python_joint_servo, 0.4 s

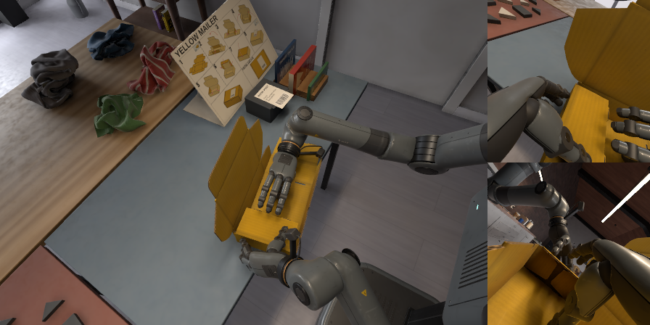R joints 19 15 -10 87 102 -86 -82, 492 -2 60, -7 74 -67, -18 65 73, 96, tips 16 -13 121, 30 110 121, 6 111 123, -18 111 119. L joints -16 16 -30 132 -8 -68 99, 469 106 69, 36 -68 -64, -67 -66 33, 95, tips 17 8 123, 29 -106 124, 6 -102 125, -18 -102 121. Torso joints 661. Base. Camera 328 303 794, 36 -42 -83, -84 -53 -10
right.servo_j([0.334, 0.266, -0.181, 1.520, 1.786, -1.499, -1.433])
right.gripper.move(0.096)
right.move_thumb(0.016, -0.013, 0.121)
right.move_index(0.030, 0.110, 0.121)
right.move_middle(0.006, 0.111, 0.123)
right.move_ring(-0.018, 0.111, 0.119)
left.servo_j([-0.276, 0.272, -0.525, 2.310, -0.138, -1.192, 1.730])
left.gripper.move(0.095)
left.move_thumb(0.017, 0.008, 0.123)
left.move_index(0.029, -0.106, 0.124)
left.move_middle(0.006, -0.102, 0.125)
left.move_ring(-0.018, -0.102, 0.121)
torso.move(0.661)
base.move(0.000, 0.000, 0.000)

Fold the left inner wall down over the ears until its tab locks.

right.servo_j([0.337, 0.252, -0.180, 1.481, 1.798, -1.506, -1.458])
right.move_thumb(0.019, -0.021, 0.118)
right.move_index(0.029, 0.110, 0.121)
right.move_middle(0.006, 0.112, 0.123)
right.move_ring(-0.019, 0.111, 0.119)
left.servo_j([-0.277, 0.273, -0.528, 2.311, -0.132, -1.184, 1.725])
left.gripper.move(0.093)
left.move_thumb(0.016, 0.008, 0.123)
left.move_index(0.028, -0.099, 0.125)
